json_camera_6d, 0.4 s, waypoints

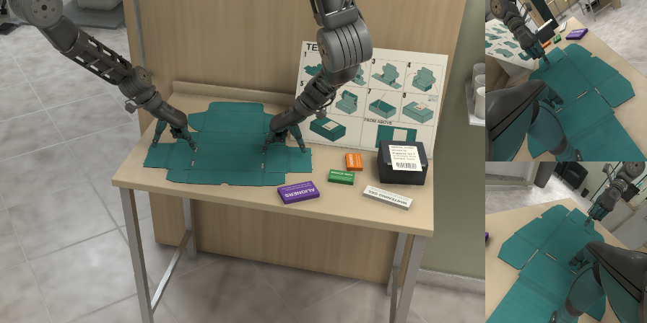R 120 -36 1706, 5 81 59, -100 0 8, 72, tips 15 -12 123, 15 106 124, 6 44 74, -10 40 66. L -202 -49 1726, -2 81 59, -100 -6 4, 72, tips 15 12 123, 15 -106 124, 6 -44 74, -10 -40 66. Base. Camera 1807, -1 -81 -59
{"right": {"position": [0.120, -0.036, 1.706], "rotation": [-0.064, 0.590, -0.805, -0.997, 0.001, 0.080], "gripper": 0.072, "thumb": [0.015, -0.012, 0.123], "index": [0.015, 0.106, 0.124], "middle": [0.006, 0.044, 0.074], "ring": [-0.010, 0.040, 0.066]}, "left": {"position": [-0.202, -0.049, 1.726], "rotation": [-0.069, 0.584, -0.809, -0.997, -0.061, 0.042], "gripper": 0.072, "thumb": [0.015, 0.012, 0.123], "index": [0.015, -0.106, 0.124], "middle": [0.006, -0.044, 0.074], "ring": [-0.010, -0.040, 0.066]}, "base": [0.000, 0.000, 0.000]}

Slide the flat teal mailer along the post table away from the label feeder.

{"right": {"position": [0.115, -0.017, 1.715], "rotation": [-0.064, 0.591, -0.804, -0.997, 0.002, 0.081], "gripper": 0.072, "thumb": [0.015, -0.012, 0.123], "index": [0.016, 0.106, 0.124], "middle": [0.006, 0.044, 0.074], "ring": [-0.010, 0.040, 0.066]}, "left": {"position": [-0.206, -0.031, 1.737], "rotation": [-0.063, 0.586, -0.808, -0.998, -0.057, 0.036], "gripper": 0.072, "thumb": [0.015, 0.012, 0.123], "index": [0.016, -0.106, 0.124], "middle": [0.006, -0.044, 0.074], "ring": [-0.010, -0.040, 0.066]}, "base": [0.000, 0.000, 0.001]}
